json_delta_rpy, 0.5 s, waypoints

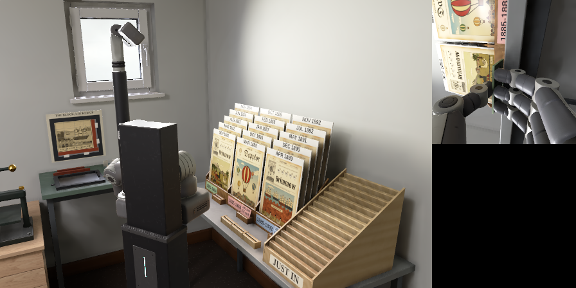R 493 262 -7, 84 -51 17, 15 -9 -99, 0, tips 0 -27 175, 30 -7 166, 0 -7 166, -30 -7 166. Base. Camera -1078 -909 820, 82 52 -23, 53 -85 -3

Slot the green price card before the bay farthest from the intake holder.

{"arm": {"position": {"x": 15.5, "y": -8.4, "z": 66.3}, "rotation": {"roll": 11.6, "pitch": 18.5, "yaw": 1.6}, "thumb": {"thumb_x": 0.0, "thumb_y": 28.3, "thumb_z": -12.6}, "index": {"index_x": 0.0, "index_y": -12.8, "index_z": -9.3}, "middle": {"middle_x": 0.0, "middle_y": -12.9, "middle_z": -9.2}, "ring": {"ring_x": 0.0, "ring_y": -12.9, "ring_z": -9.2}}}
